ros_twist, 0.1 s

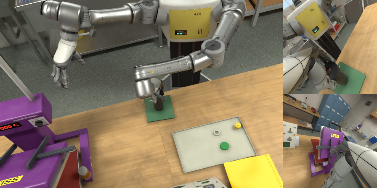R 630 -478 504, 0 0 -100, 87 -50 0, 104, tips 9 -10 133, 25 112 135, 7 113 135, -11 113 131. L 509 -176 144, 0 -1 -100, 96 -30 0, 59, tips 12 -13 134, 27 -86 135, 7 -89 135, -11 -44 63. Camera 1267 -88 1321, -54 -12 -83, -4 99 -12

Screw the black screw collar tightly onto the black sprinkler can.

right_twist: {linear: {x: 0.002, y: -0.003, z: -0.001}, angular: {x: 0.00, y: 0.00, z: 0.00}}
right_gripper: {position: 0.104}
right_thumb: {thumb_x: 0.000, thumb_y: 0.000, thumb_z: 0.000}
right_index: {index_x: 0.000, index_y: 0.000, index_z: 0.000}
right_middle: {middle_x: 0.000, middle_y: 0.000, middle_z: 0.000}
right_ring: {ring_x: 0.000, ring_y: 0.000, ring_z: 0.000}
left_twist: {linear: {x: -0.003, y: 0.000, z: 0.002}, angular: {x: 0.00, y: 0.00, z: -1.25}}
left_gripper: {position: 0.044}
left_thumb: {thumb_x: 0.000, thumb_y: 0.000, thumb_z: 0.000}
left_index: {index_x: 0.000, index_y: 0.000, index_z: 0.000}
left_middle: {middle_x: 0.000, middle_y: 0.000, middle_z: 0.000}
left_ring: {ring_x: 0.000, ring_y: -0.005, ring_z: -0.010}
